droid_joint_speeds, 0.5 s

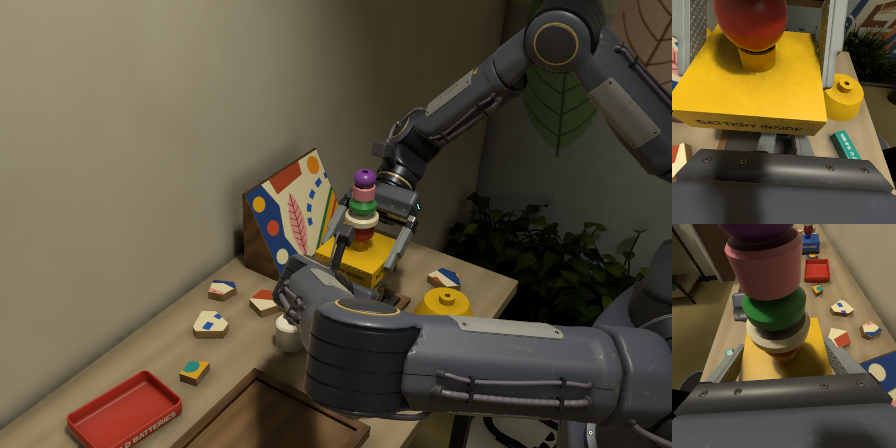R joints -21 57 -33 87 -107 -69 46, 541 -12 920, 3 83 -56, 100 -4 -1, 104. L joints 31 69 47 89 -19 39 -85, 515 12 850, -3 -79 -62, -100 4 0, 19. Torso joints 517. Base. Camera 132 832 1566, 40 -74 -54, -87 -49 4

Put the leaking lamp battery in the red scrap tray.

[0.00, 0.00, 0.00, 0.00, 0.00, 0.00, 0.00, 0.15, 0.26, -0.13, 0.08, -0.02, 0.04, 0.26, -0.14, 0.92, 0.000, 0.000, 0.000, 0.000]
